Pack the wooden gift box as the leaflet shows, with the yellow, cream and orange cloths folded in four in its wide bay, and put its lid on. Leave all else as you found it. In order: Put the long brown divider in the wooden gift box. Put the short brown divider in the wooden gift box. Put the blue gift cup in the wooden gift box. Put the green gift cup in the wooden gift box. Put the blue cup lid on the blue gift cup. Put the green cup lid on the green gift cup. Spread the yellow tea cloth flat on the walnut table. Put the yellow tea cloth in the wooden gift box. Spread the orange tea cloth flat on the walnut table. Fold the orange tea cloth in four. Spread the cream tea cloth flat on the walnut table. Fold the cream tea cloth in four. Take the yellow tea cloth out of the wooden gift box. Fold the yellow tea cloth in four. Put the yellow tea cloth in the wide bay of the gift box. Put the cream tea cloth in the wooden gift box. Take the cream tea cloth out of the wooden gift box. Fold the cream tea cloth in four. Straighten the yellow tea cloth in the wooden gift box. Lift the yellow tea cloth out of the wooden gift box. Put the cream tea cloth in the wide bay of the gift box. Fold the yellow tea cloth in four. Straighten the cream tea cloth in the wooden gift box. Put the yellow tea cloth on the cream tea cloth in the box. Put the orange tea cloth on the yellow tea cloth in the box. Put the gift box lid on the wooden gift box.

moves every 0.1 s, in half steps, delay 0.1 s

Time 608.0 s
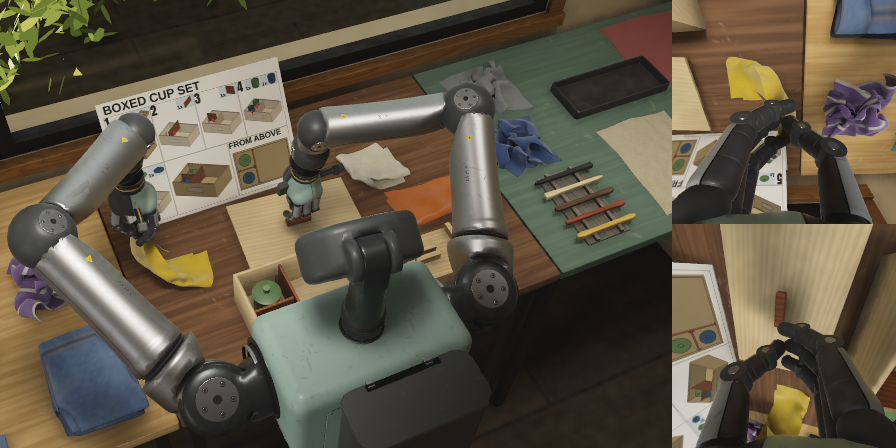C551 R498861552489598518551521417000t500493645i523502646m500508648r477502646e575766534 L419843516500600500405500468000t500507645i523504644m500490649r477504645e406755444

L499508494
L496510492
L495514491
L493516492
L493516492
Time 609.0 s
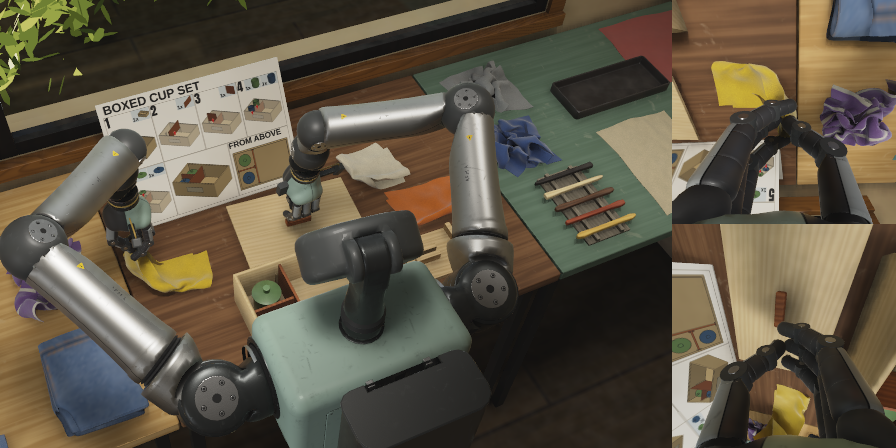C551 R498861552489598518551521417000t500493645i523502646m500508648r477502646e575766534 L416852512500600500405500468000t500507645i523504644m500490649r477504645e402760442

L496516489
L496516489
L496516489
L496516489
L497516488
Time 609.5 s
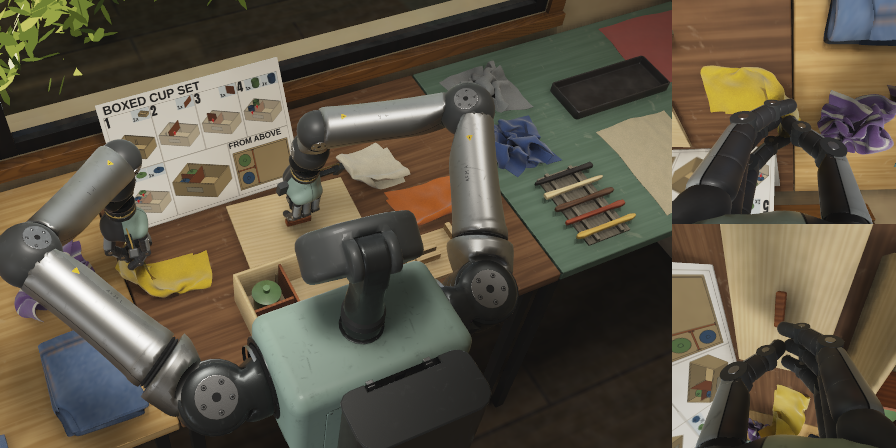C551 R498861552489598518551521417000t500493645i523502646m500508648r477502646e575766534 L414857510500600500405500468000t500507645i523504644m500490649r477504645e400762441

L497516488
L497514488e498504499
L498514486
L498514486
L498516486
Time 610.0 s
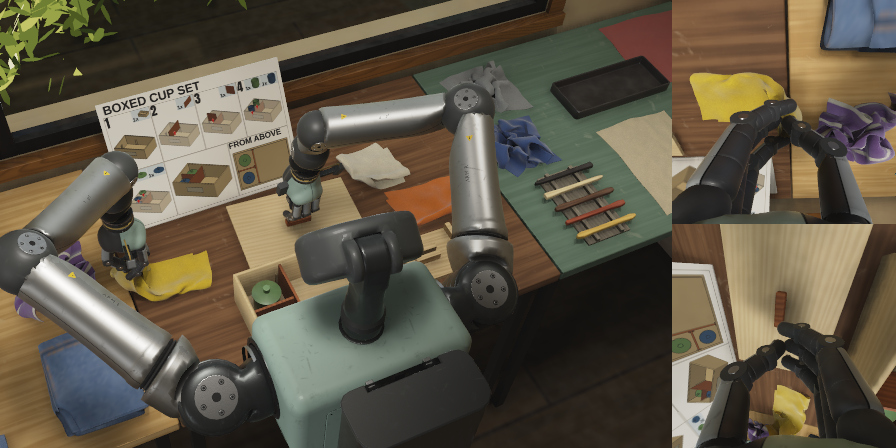C551 R498861552489598518551521417000t500493645i523502646m500508648r477502646e575766534 L413862507500600500405500468000t500507645i523504644m500490649r477504645e398764438

L498516486
L500514487
L500514484
L500514484
L500516484
